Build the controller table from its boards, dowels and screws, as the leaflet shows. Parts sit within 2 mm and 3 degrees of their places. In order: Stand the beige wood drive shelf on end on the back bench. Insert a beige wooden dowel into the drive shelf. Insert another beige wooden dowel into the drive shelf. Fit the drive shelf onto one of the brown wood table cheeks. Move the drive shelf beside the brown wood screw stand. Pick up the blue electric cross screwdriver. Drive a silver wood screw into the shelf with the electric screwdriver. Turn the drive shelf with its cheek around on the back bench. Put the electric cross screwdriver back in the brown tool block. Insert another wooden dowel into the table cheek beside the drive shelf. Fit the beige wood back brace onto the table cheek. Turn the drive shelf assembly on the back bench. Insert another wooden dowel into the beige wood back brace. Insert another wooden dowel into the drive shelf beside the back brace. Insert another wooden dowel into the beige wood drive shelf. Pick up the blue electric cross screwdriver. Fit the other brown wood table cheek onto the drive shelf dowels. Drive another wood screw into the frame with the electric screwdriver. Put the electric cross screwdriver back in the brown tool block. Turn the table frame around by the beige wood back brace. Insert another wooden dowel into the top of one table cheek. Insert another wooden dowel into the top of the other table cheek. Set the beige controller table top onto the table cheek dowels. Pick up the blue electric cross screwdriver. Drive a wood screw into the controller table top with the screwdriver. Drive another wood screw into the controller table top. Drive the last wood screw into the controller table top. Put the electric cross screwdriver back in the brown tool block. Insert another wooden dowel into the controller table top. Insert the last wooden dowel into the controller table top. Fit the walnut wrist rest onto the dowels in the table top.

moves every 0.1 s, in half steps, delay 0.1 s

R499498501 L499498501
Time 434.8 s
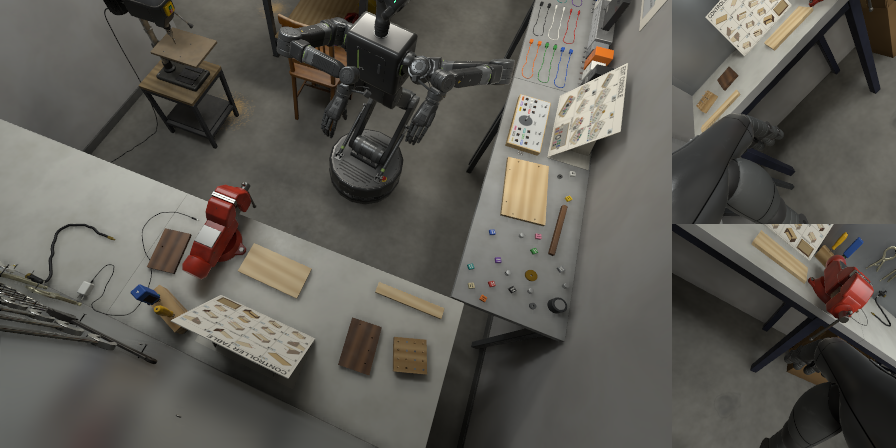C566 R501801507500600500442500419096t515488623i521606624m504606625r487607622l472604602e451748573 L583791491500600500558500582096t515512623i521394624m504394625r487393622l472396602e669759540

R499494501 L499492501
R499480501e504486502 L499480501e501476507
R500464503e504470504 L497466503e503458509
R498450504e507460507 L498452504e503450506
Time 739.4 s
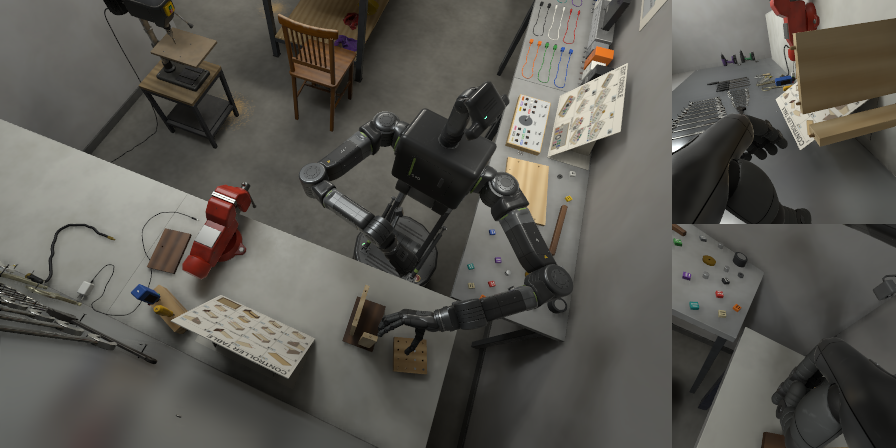C566 R556781340504600501583497444000t521544580i518547624m506544574r490540566l477539560e481751408 L540756277446553435578504438072t515497624i521410625m504410625r488409621l473408608e654748316

hold
hold
hold
hold
hold
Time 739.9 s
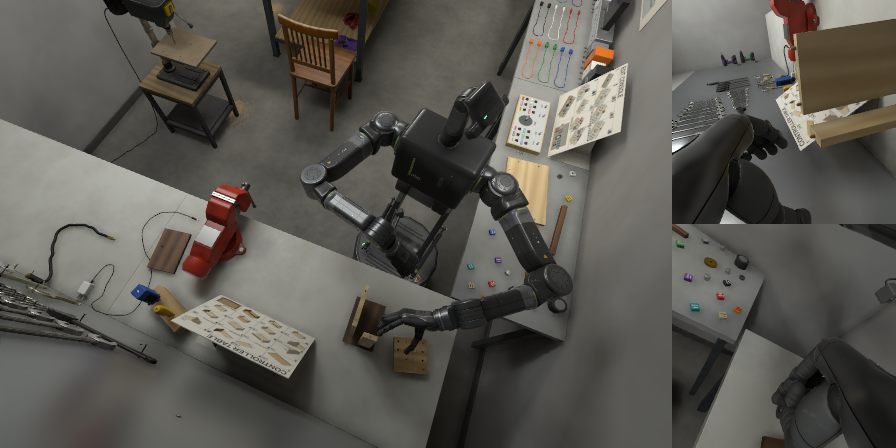C566 R556781340504600501583497445000t521544580i518547624m506544574r490540566l477539560e482752407 L540756277446553435578504438072t515497624i521410625m504410625r488409621l473408608e654748316

R498498504 L498498504
R497498506 L497496506
hold
L497496506
L498498504
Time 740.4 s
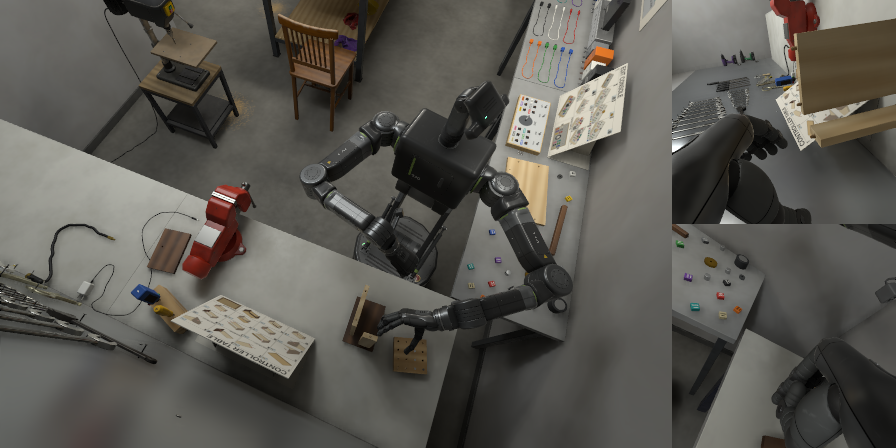C566 R556781340504600501583497445000t521544580i518547624m506544574r490540566l477539560e481752407 L540756277446554435578504438072t515497624i521410625m504410625r488409621l473408608e654748316

hold
B499500500
B490500500
B476500500
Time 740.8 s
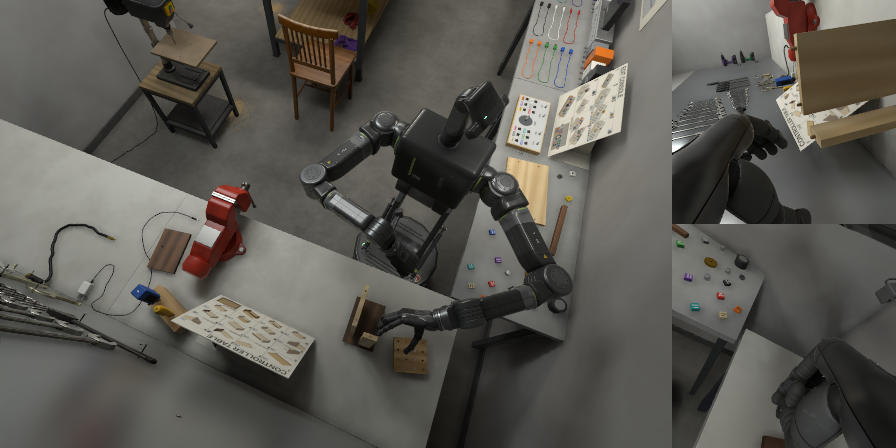C566 R556781340504600501583497445000t521544580i518547624m506544574r490540566l477539560e481752407 L539756277446554435578504438072t515497624i521410625m504410625r488409621l473408608e654748316

B466500500
B465500500
B474500500
B489499500
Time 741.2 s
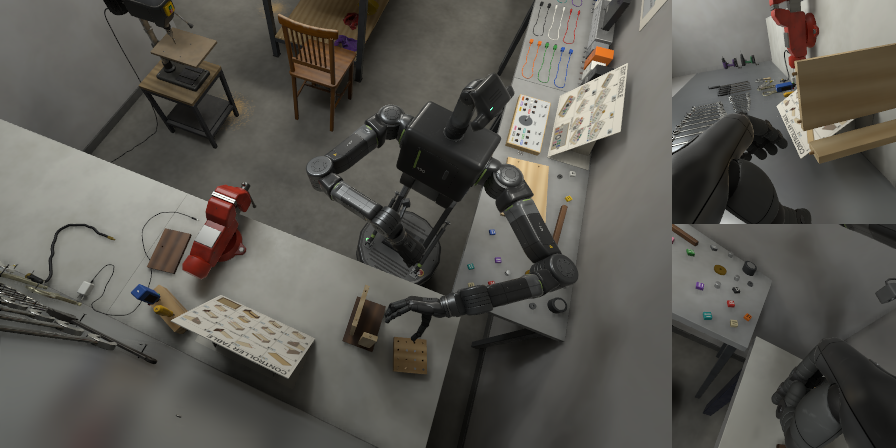C566 R564781351504600501583497445000t521544580i518547624m506544574r490540566l477539560e488752417 L547756288445553435578504437072t515497624i521410625m504410625r488409621l473408608e662748326

B500497501
B504493501
B504488502
B503484503
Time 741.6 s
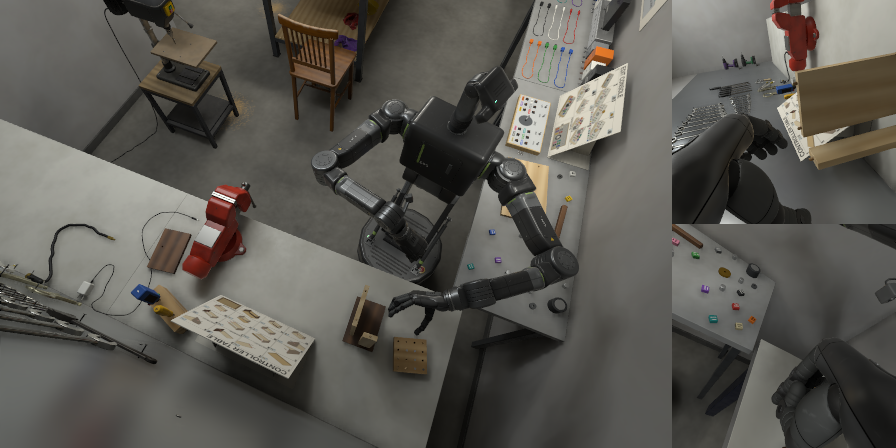C566 R563782352504600501583497445000t521544580i518547624m506544574r490540566l477539560e489752420 L547757289446554436578504438072t515497624i521410625m504410625r488409621l473408608e661748329

B502479504
B503475504
B504471505
B505468506
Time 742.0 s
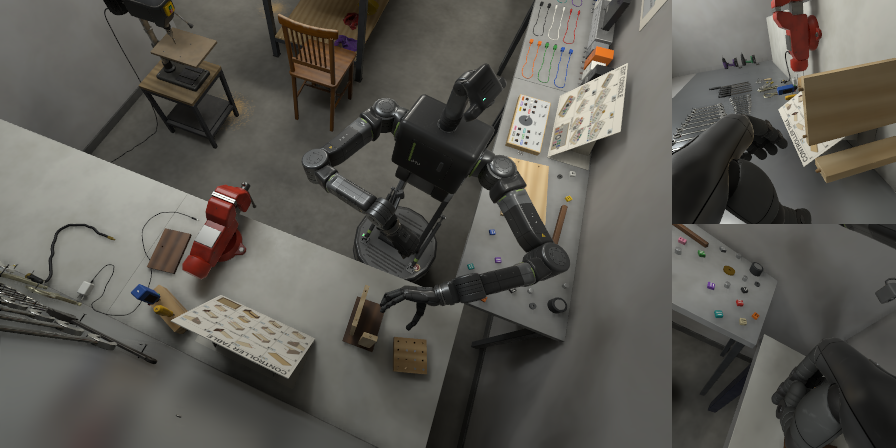C566 R557781358504600501584497446000t521544580i518547624m506544574r490540566l477539560e481752423 L542756294446553434579504439072t515497624i521410625m504410625r488409621l473408608e655748333

B506464507
B507460507
R500496506 B507457508
B507453509
